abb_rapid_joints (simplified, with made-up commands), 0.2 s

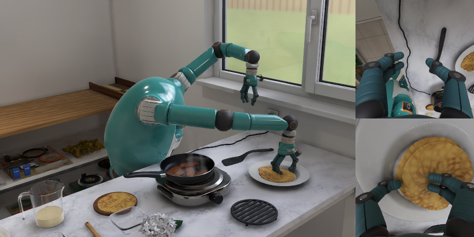R joints 110 29 -82 34 -86 86 -17, 673 -137 798, -5 -5 -100, -70 -71 7, 49, tips 0 -34 130, 12 32 132, -12 32 132. L joints 147 79 -104 104 -58 88 1, 470 225 1020, -5 -5 -100, 66 -75 0, 45, tips 0 32 145, 12 -30 146, -12 -30 146. Torso joints 388. Base. Camera 677 -1926 1662, -26 91 -32, 97 26 -3
T_ROB_R: MoveAbsJ [110.4,29.4,-82.3,34.0,-85.9,86.3,-17.1], v10, fine, tool0;
T_ROB_R: g_MoveTo 49.0;
T_ROB_R: Set_thumb [0.0,-34.3,130.2];
T_ROB_R: Set_index [11.5,32.0,131.8];
T_ROB_R: Set_middle [-11.5,31.7,131.8];
T_ROB_L: MoveAbsJ [146.5,79.1,-104.3,104.5,-58.4,87.5,1.4], v10, fine, tool0;
T_ROB_L: g_MoveTo 45.0;
T_ROB_L: Set_thumb [0.0,31.8,145.3];
T_ROB_L: Set_index [11.5,-30.3,146.4];
T_ROB_L: Set_middle [-11.5,-30.4,146.3];
Set_torso [387.7];
Set_base [0.0,0.0,0.0];

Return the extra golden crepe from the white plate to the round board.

T_ROB_R: MoveAbsJ [110.6,29.1,-82.4,33.4,-85.8,87.3,-17.4], v20, fine, tool0;
T_ROB_R: g_MoveTo 55.1;
T_ROB_R: Set_thumb [0.0,-36.8,134.4];
T_ROB_R: Set_index [11.5,36.4,136.3];
T_ROB_R: Set_middle [-11.5,36.7,136.3];
T_ROB_L: g_MoveTo 45.1;
T_ROB_L: Set_thumb [0.0,31.5,145.3];
T_ROB_L: Set_index [11.5,-30.1,146.8];
T_ROB_L: Set_middle [-11.5,-29.8,146.2];
Set_base [0.0,-0.1,0.0];
